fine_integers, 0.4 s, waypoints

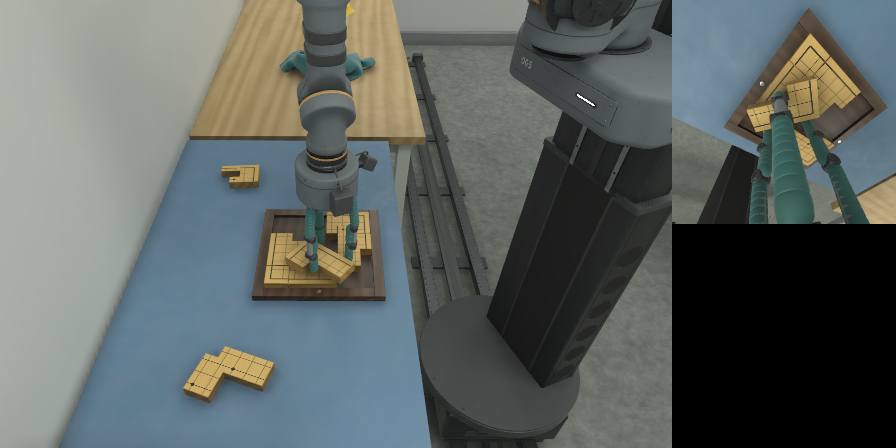R 493 -32 56, 0 0 -100, 87 -49 0, 61. Base. Camera 713 562 694, -27 -69 -67, -93 37 1
49282,-3237,5603,-27105,-15853,-8,6081,0,0,0

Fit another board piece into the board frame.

49936,-14893,5697,-22528,-21956,-103,5150,-7,-23,-2
